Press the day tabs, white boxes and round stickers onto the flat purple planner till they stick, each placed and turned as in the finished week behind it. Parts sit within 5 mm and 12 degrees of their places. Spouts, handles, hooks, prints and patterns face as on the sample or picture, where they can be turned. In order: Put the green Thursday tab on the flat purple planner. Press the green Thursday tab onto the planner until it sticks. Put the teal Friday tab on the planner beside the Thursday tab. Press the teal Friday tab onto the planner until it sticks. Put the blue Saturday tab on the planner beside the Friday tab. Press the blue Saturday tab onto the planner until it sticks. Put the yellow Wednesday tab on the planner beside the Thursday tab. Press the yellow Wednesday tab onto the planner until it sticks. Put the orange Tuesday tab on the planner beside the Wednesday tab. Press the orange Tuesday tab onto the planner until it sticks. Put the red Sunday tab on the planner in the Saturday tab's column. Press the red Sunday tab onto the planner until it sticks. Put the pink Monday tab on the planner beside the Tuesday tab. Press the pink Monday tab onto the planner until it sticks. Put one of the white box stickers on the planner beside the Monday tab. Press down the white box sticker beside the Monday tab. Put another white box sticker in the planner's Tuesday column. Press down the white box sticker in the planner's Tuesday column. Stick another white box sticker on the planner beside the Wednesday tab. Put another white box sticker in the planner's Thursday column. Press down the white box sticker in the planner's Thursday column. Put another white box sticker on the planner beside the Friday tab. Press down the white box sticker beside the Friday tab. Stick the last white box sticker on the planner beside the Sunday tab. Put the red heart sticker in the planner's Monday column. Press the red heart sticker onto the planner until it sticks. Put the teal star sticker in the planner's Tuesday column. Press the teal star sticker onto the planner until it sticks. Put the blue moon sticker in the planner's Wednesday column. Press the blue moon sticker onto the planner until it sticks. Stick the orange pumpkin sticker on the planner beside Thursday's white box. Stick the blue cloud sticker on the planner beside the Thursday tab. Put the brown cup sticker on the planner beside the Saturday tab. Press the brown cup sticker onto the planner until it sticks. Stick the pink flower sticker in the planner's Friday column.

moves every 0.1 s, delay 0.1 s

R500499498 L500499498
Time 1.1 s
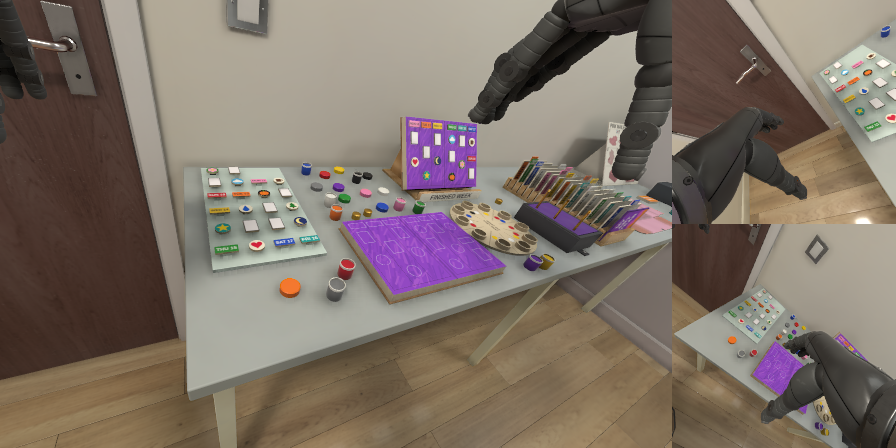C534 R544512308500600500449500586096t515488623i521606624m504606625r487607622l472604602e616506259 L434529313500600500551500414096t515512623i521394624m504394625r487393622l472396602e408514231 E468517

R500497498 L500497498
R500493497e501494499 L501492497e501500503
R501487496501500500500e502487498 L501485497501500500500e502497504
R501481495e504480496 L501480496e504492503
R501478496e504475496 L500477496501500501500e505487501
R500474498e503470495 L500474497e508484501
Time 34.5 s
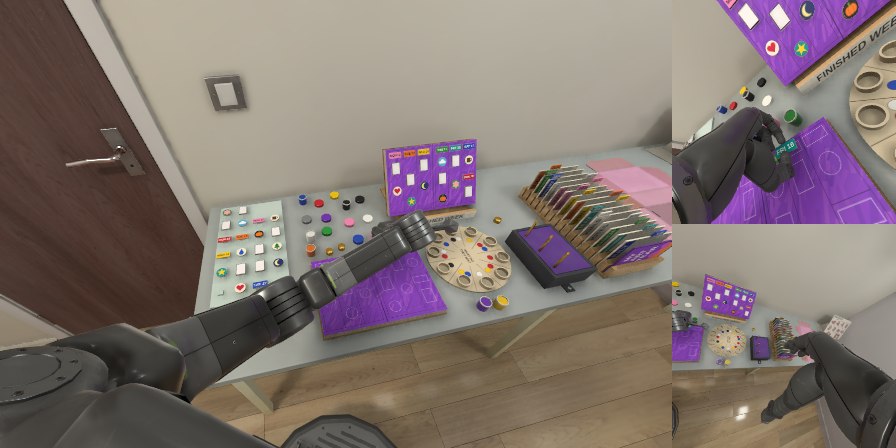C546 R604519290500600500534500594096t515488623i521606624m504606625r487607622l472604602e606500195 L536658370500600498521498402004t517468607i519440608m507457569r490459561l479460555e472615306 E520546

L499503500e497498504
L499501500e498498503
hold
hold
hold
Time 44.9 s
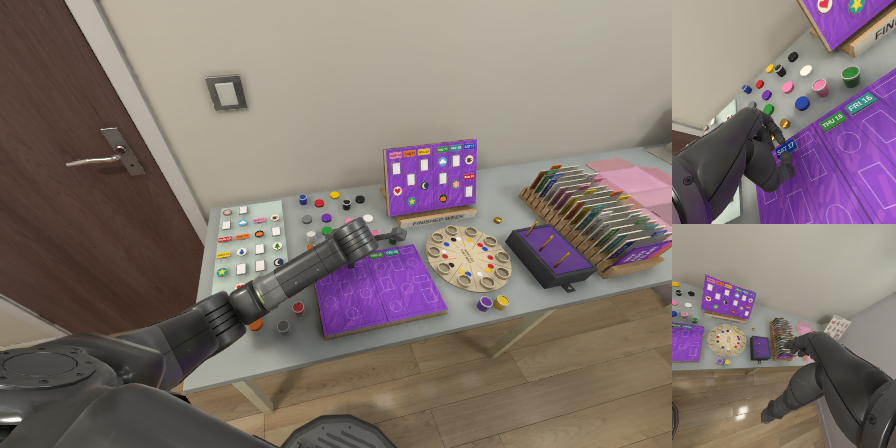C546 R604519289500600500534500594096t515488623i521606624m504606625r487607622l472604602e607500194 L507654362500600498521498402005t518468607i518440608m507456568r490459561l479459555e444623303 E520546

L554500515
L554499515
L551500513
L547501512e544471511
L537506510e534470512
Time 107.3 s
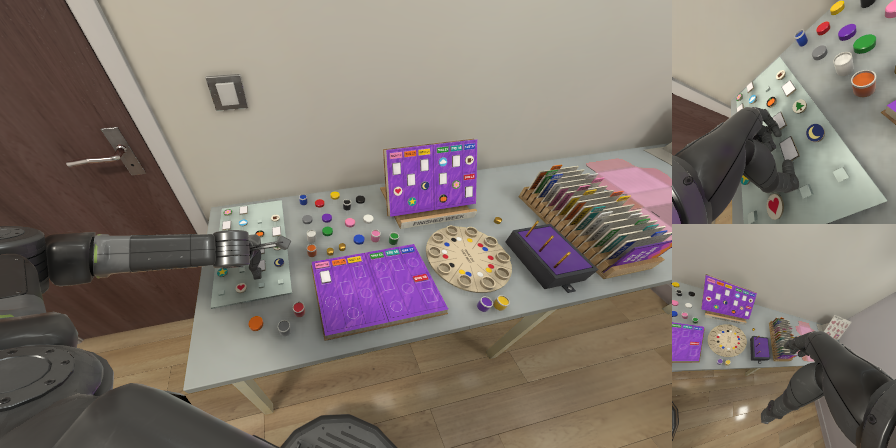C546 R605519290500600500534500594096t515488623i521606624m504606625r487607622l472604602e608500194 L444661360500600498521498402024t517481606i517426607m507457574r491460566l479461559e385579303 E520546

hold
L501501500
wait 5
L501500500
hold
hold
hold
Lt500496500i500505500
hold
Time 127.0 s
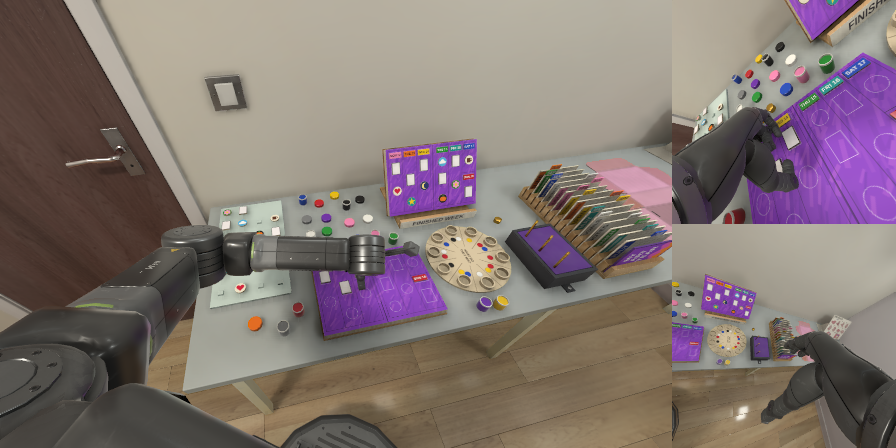C546 R604519290500600500534500594096t515488623i521606624m504606625r487607622l472604602e607500194 L507654352502600492521492403024t516480607i516425609m506457574r491460566l479461560e431598323 E520546

L453498532501500500500e461485497
L453499533501500500500e464484496
L452499533502500501500e465484494
L453499533
L453499533502500500500
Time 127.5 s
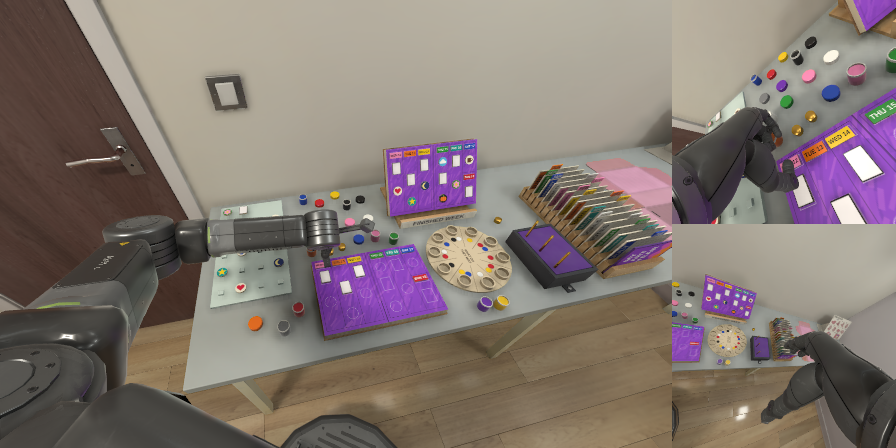C546 R605519289500600500534500594096t515488623i521606624m504606625r487607622l472604602e607500194 L484654368501600494521494402024t517480607i516426608m506457574r491460566l479461560e413591321 E520546

L453500533
L453499532502500500500
L454500532e480487493
L456501531502500501500
L460504528
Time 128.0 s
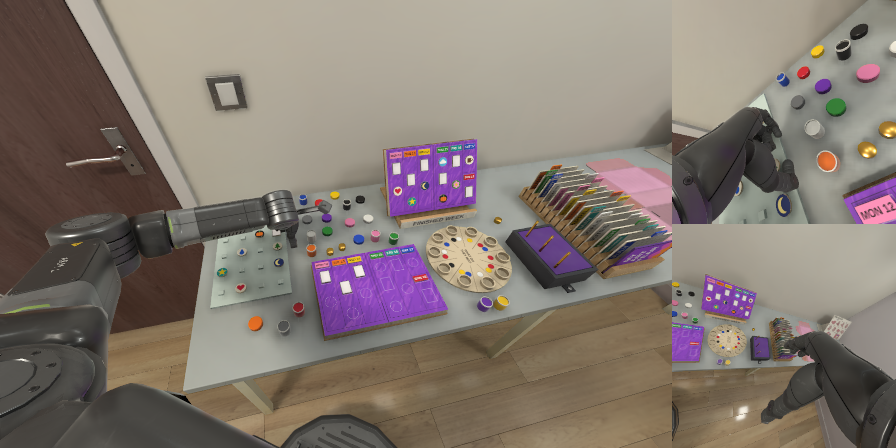C546 R605519289500600500534500594096t515488623i521606624m504606625r487607622l472604602e607500194 L461654384501600496521496402023t517480607i516426608m506457574r491460566l479461560e402585317 E520546

L470511521
L479516514501500500500
L491517507
L497513502
L501507500
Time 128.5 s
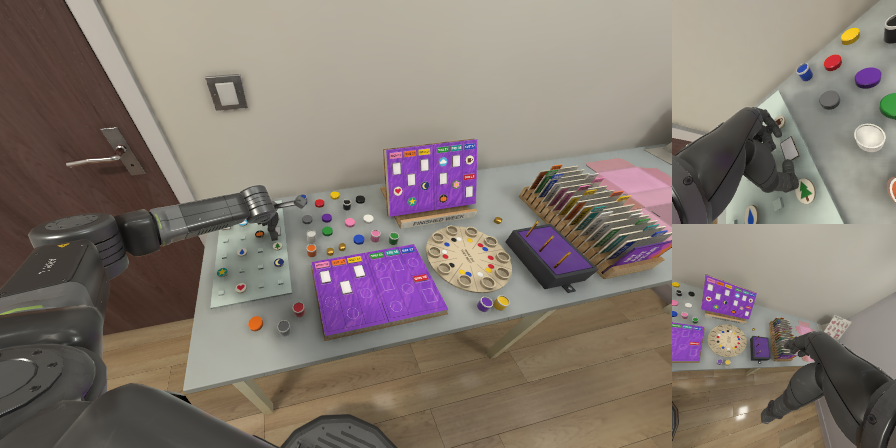C546 R605519289500600500534500594096t515488623i521606624m504606625r487607622l472604602e607500194 L450660392500600498521498402023t517480607i516426608m506457574r491460566l479461560e402586315 E520546

L500503499
hold
hold
L500500500
hold
hold
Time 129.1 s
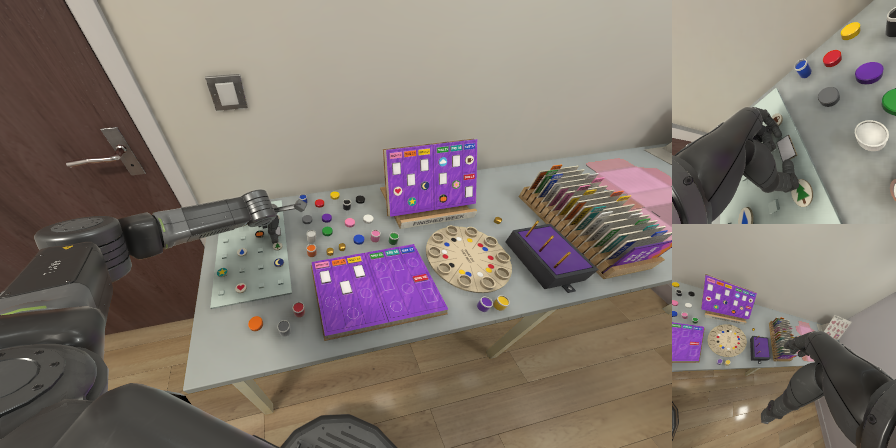C546 R605519289500600500534500594096t515488623i521606624m504606625r487607622l472604602e607500194 L450662392500600498521498402023t517480607i516426608m506457574r491460566l479461560e402587315 E520546

hold
L501499500
L502499499
hold
hold
L500499500
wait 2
Lt500496500i500504500
hold
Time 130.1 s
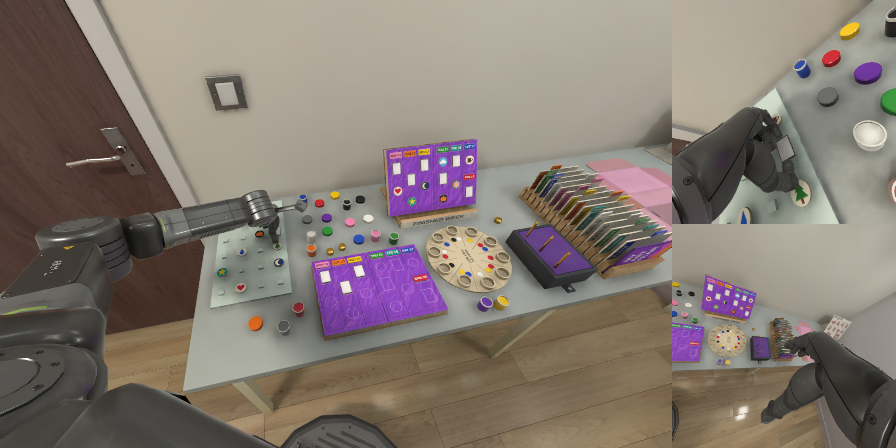C546 R605519289500600500534500594096t515488623i521606624m504606625r487607622l472604602e607500194 L450662392500600498521498402023t517480607i516427608m506457574r491460566l479461560e402587315 E520546

hold
Lt500499499i500501499l500500499
Lm500500498r499499498l500500498
Lt500499499i500501499
Li500501500m500500497r500500498l500499498
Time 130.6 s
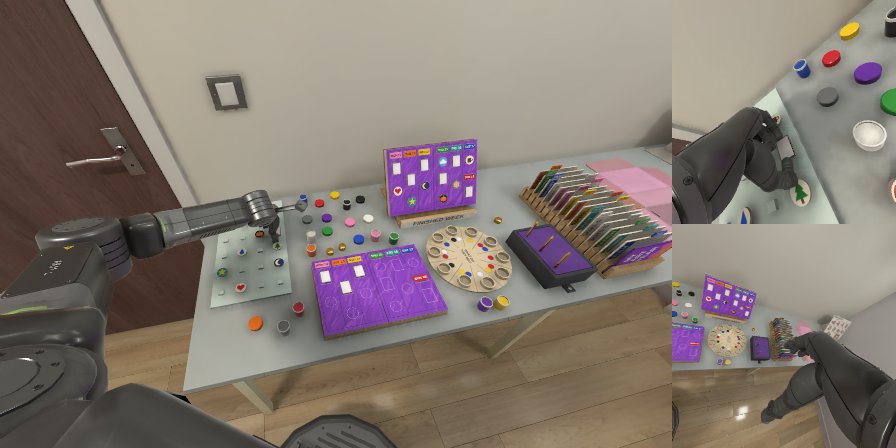C546 R605519289500600500534500594096t515488623i521606624m504606625r487607622l472604602e607500194 L450662392500600498521498402019t517477606i517430607m506457572r490459564l479461558e402587315 E520546

Lr500500498
Lt500499500i500501500
L500499500
L500498500t500499500i500501500
L500497500
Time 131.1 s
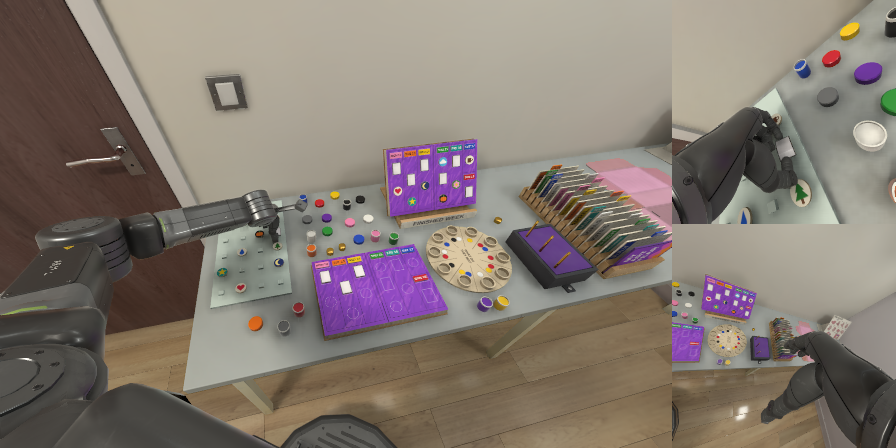C546 R605519289500600500534500594096t515488623i521606624m504606625r487607622l472604602e607500194 L450662392500600498521498402017t516476606i517431607m506457571r490460563l479460557e402587315 E520546

L500495500i500501500
L500493500
L500491500
L500489499
L500490499m500500501r500500501l500501501
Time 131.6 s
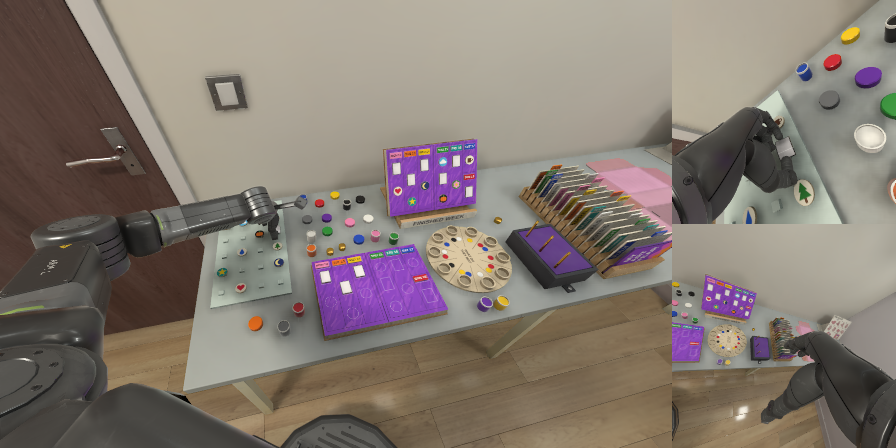C546 R605519289500600500534500594096t515488623i521606624m504606625r487607622l472604602e607500194 L450658392500600498521498402016t516475606i517432607m506457571r490460563l479460557e401586315 E520546

L500494500
hold
Lm500500501r500500501
hold
L501498500
L503495499m500500501l501500501
L506491496
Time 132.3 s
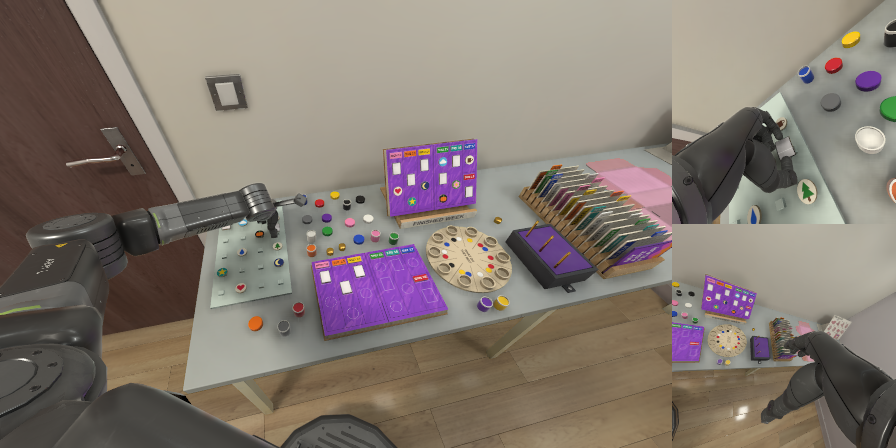C546 R605519289500600500534500594096t515488623i521606624m504606625r487607622l472604602e607500194 L450657392500600498521498402016t516475606i517432607m506457572r490460564l478461558e401585315 E520546

L516490490
L528492483e507500505
L540496477e513504508
L546498473e518508509
L549500471e522512509
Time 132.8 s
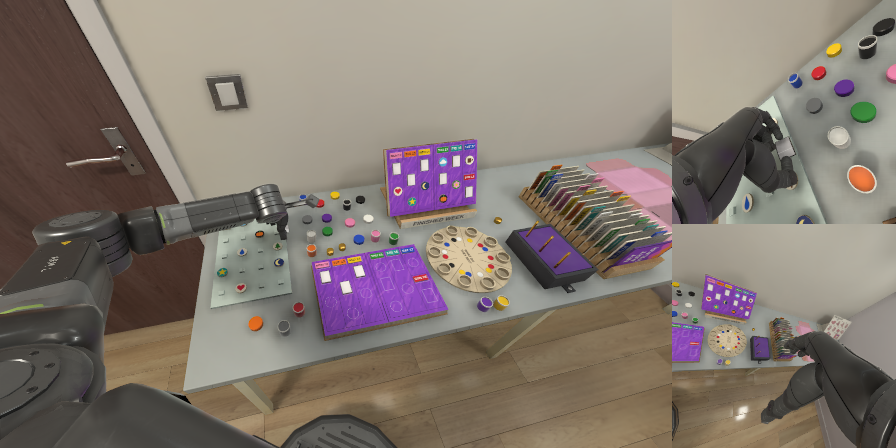C546 R605519290500600500534500594096t515488623i521606624m504606625r487607622l472604602e607500194 L460654386500600498521498402016t516475606i517432607m506457573r490460564l479461559e403585317 E520546

L549499471e525512509
L549500471e529513509
L549499471e532514509
L549500470e535514508
L548500471e537513507
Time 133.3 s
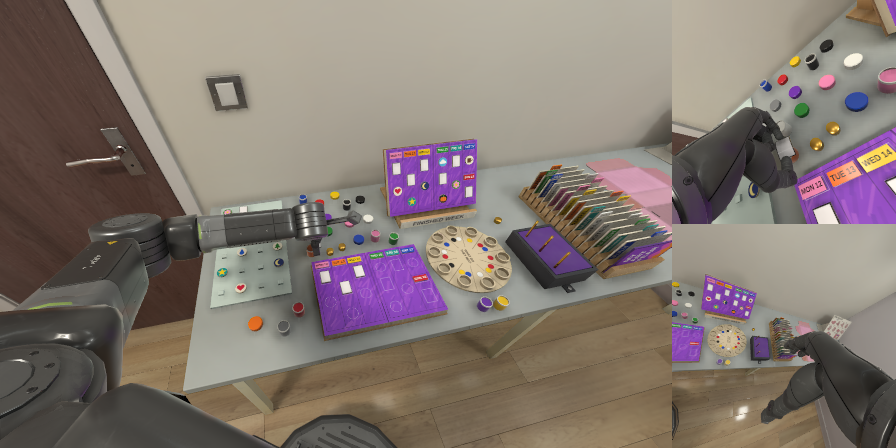C546 R605519290500600500534500594096t515488623i521606624m504606625r487607622l472604602e607500194 L487653370500600498521498402016t516475606i517432607m506457573r490460564l479461559e419593322 E520546

L549500471e540513506
L548500472e541513505
L549499471e544512503
L547499472e545510500
L545500473e544509498
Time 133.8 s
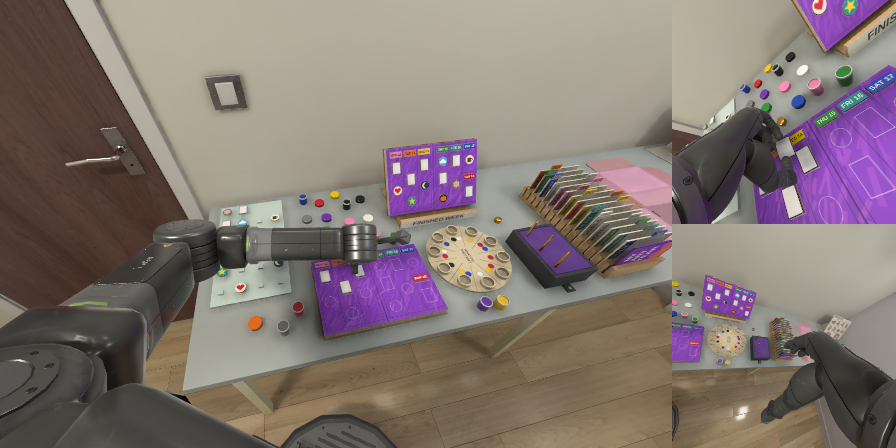C546 R604519289500600500534500594096t515488623i521606624m504606625r487607622l472604602e607500194 L511653356500600498521498402016t516475606i517432607m506457573r490460564l479461559e440599324 E520546

L541502475e542509495
L534506479e535509494
L525509485e526507493
L513512491e515507495
L504510497e506504496
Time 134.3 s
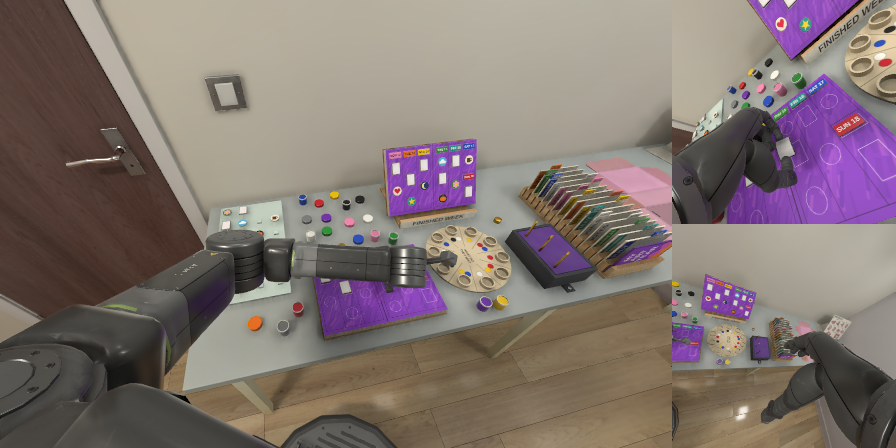C546 R604519290500600500534500594096t515488623i521606624m504606625r487607622l472604602e607500195 L529657346500600498521498402016t516475606i517432607m506457573r490460564l479461559e455603322 E520546

L499508499
L499503501
hold
hold
L499499500
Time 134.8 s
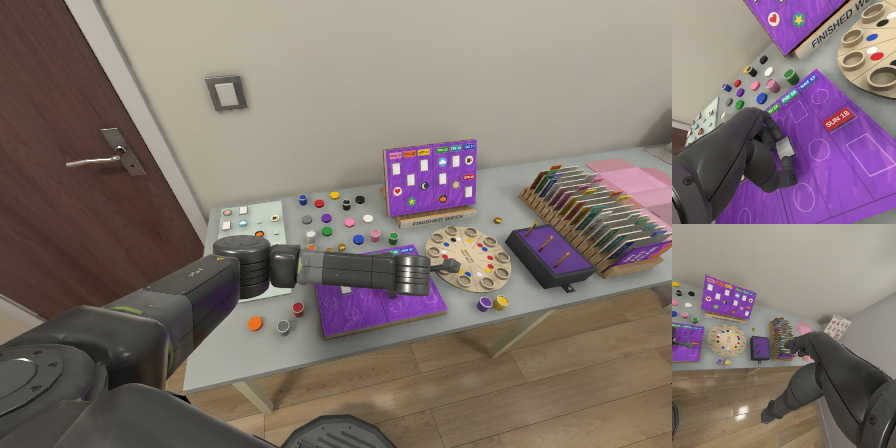C546 R604519290500600500534500594096t515488623i521606624m504606625r487607622l472604602e607500195 L530660345500600498521498402016t516475606i517432607m506457573r490460564l479461559e456604321 E520546

hold
hold
hold
L499500500
L498500500
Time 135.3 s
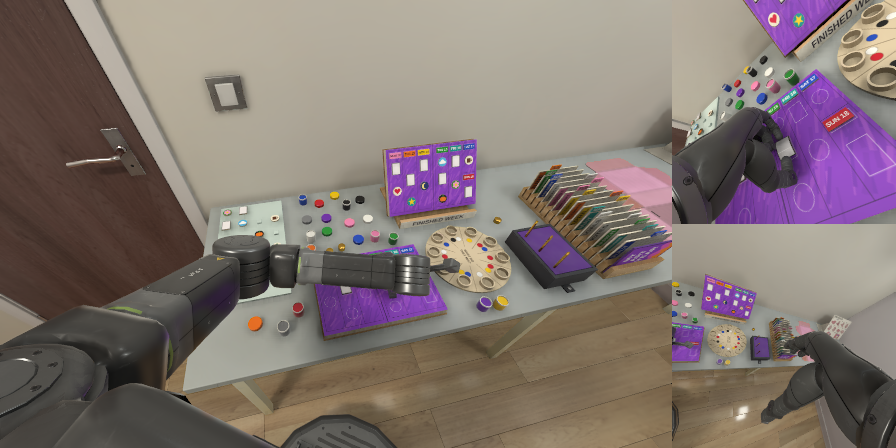C546 R604519290500600500534500594096t515488623i521606624m504606625r487607622l472604602e607500195 L529660345500600498521498402016t516475606i517432607m506457573r490460564l479461559e455604321 E520546

hold
hold
hold
L499500500i500499500r500500501
L499501500t500502500i499497500m500500501
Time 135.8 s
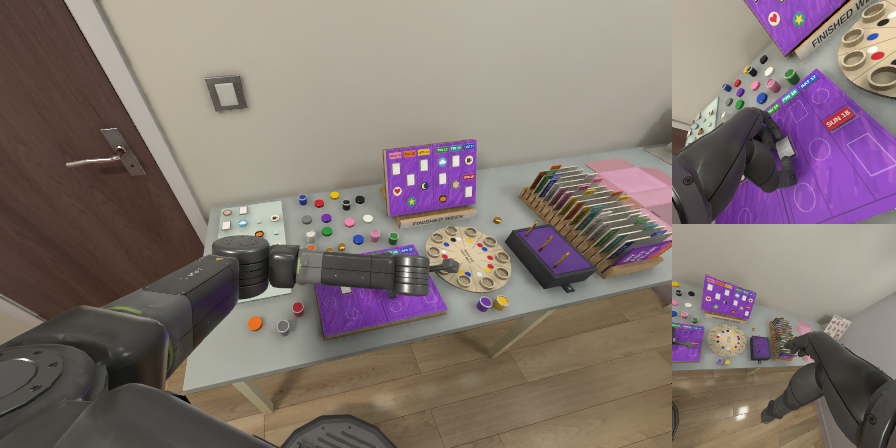C546 R604519290500600500534500594096t515488623i521606624m504606625r487607622l472604602e607500195 L529660345500600498521498402016t516475606i517432607m506457573r490460565l479461559e455604321 E520546

Lt500504501i499495501r500500501l500500501
Lt500505500i499495500r500500501
L499499500t500503500
Li500499500
L499498500
L499496500
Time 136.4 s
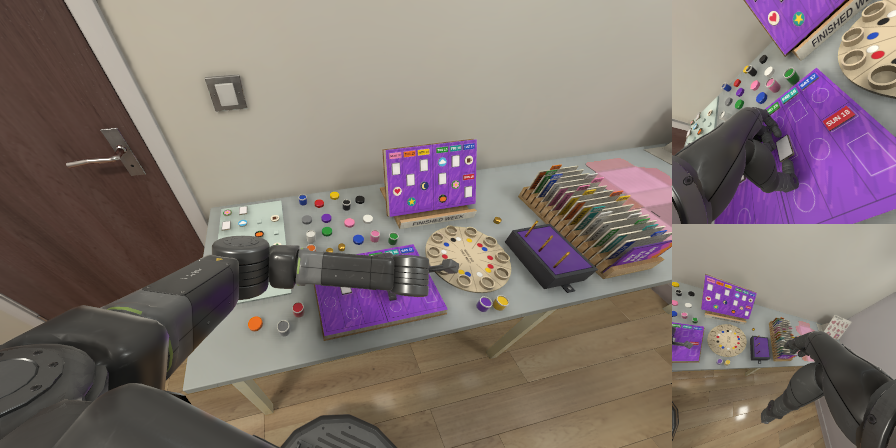C546 R604519290500600500534500594096t515488623i521606624m504606625r487607622l472604602e607500195 L529660345500600498521498402023t516480606i516426608m506457574r490460566l479461560e455604321 E520546

L499493500
L500491498498500499500
L502493489496499499500
L504495480494499499500
L504500481495500499500
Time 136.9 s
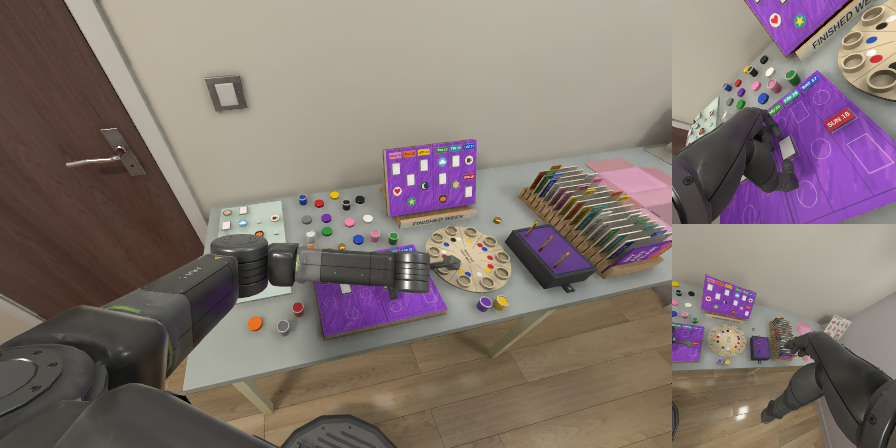C546 R604519290500600500534500594096t515488623i521606624m504606625r487607622l472604602e607500194 L530657343501600494522494403023t516480606i516426608m506457574r490460566l479461560e456604321 E520546

L502503490
L499506496
L499506499
L499505500
L499505500
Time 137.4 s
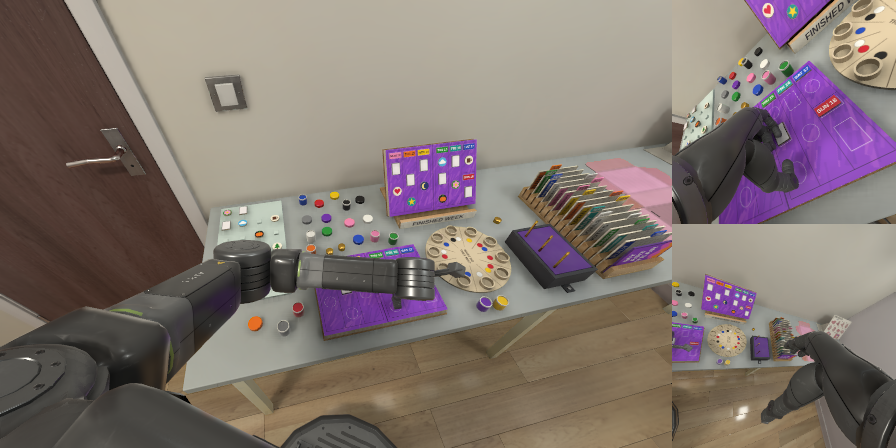C546 R604519290500600500534500594096t515488623i521606624m504606625r487607622l472604602e607500195 L531659339502600491521491403023t516480606i517427607m506457574r490460566l479461560e456606320 E520546

L499504500
Li500499501
hold
hold
L499497500i500498502
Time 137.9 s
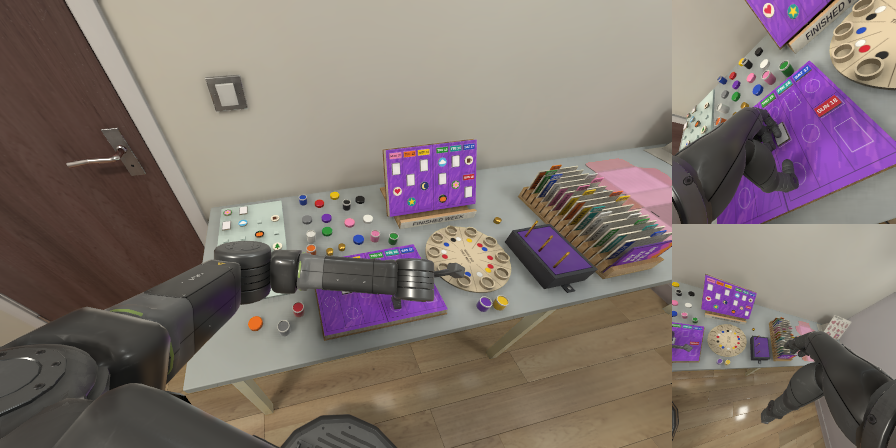C546 R604519290500600500534500594096t515488623i521606624m504606625r487607622l472604602e607500195 L531659339502600492521492403023t516480606i517427606m506457574r490460566l479461560e456606320 E520546

L496491501i499498502
L486486507e487492508
L473484514e474489510
L460489520500500500500i500501499e462489509
L452494523501500500500e454490505
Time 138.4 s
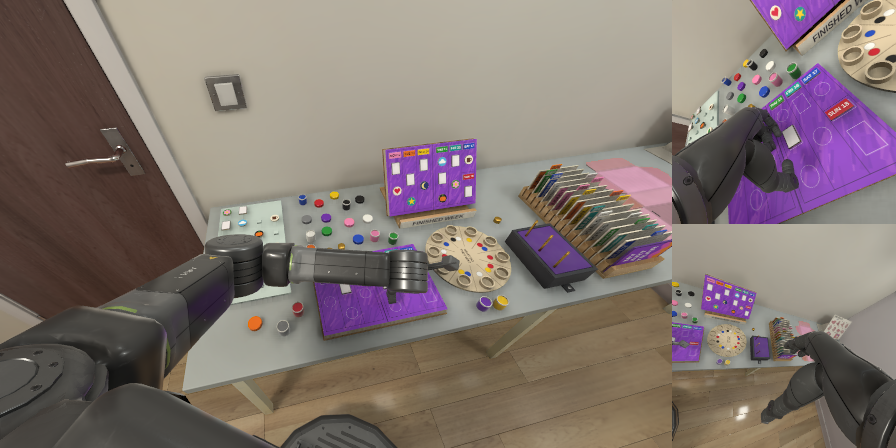C546 R604519290500600500534500594096t515488623i521606624m504606625r487607622l472604602e606500195 L524654342502600491521491403024t516480606i516425608m506457574r490460566l479461560e446602323 E520546

L448499525e451490502
L449499525e452489499
L448500525501500500500e452488497
L448499525e453486494
L448499525e456485492
